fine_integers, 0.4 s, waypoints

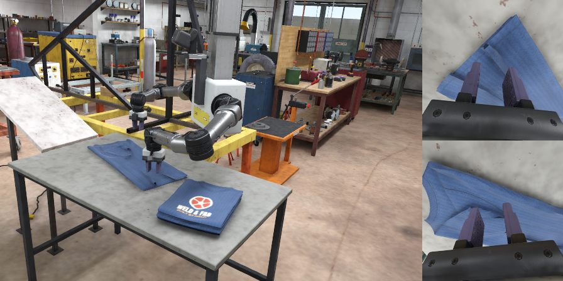R 346 -347 136, 0 0 -100, -71 70 0, 32. L 401 176 89, 0 0 -100, 80 -60 0, 36. Base. Camera 831 1612 762, -43 -84 -32, -90 43 7
34605,-34721,13629,12069,-28964,20,3208,40147,17623,8853,-28054,-14110,-22,3635,0,0,0

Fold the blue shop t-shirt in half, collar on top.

39448,-25179,13908,9524,-29990,-35,3508,41666,17787,7865,-29917,-9503,-19,4035,1,-2,0
